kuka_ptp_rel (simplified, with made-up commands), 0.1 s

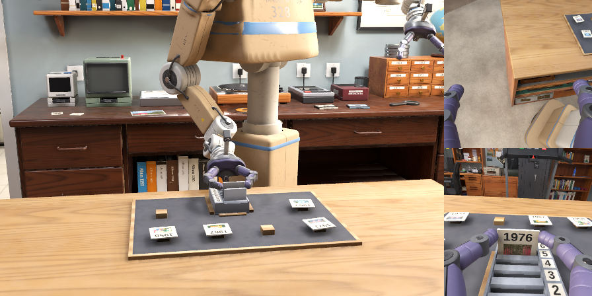R joints -31 -3 -3 83 50 24 116, 241 -464 903, 73 -68 -8, -68 -73 0, 46, tips 0 -31 146, 0 31 146. L joints 86 63 -86 121 -44 -2 -172, 429 188 1152, 40 -61 -68, -78 -62 10, 126, tips 0 75 146, 0 -74 147. Torso joints 650. Base. Camera 878 -1303 1256, -60 76 -25, 78 62 0

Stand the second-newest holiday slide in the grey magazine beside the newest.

R: PTP_REL {A1 0.43, A2 -0.15, A3 0.27, A4 -0.98, A5 -0.08, A6 0.48, A7 0.34}
R: GRIP(31.0)
